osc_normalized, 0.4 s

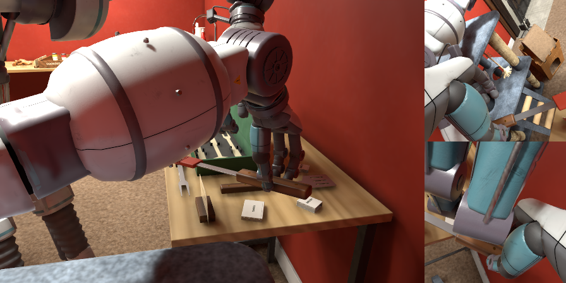R 624 146 209, 3 -6 -100, 16 99 -6, 22, tips 22 42 152, 30 84 154, 6 86 154. L 529 166 310, 16 10 -98, -4 99 10, 56, tips 21 -20 153, 30 -96 155, 6 -96 155. Base. Camera 803 -357 502, -49 78 -38, 85 53 -1

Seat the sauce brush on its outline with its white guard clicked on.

[-0.003, -0.070, 0.063, 0.000, 0.000, 0.000, 0.88, 0.000, 0.000, 0.000, 0.000, 0.000, 0.000, 0.000, 0.000, 0.000, 0.060, 0.154, 0.313, -0.023, 0.024, 0.522, -0.08, -0.001, 0.006, 0.000, 0.000, -0.006, 0.000, 0.000, 0.000, 0.000, 0.000, 0.000, 0.000]
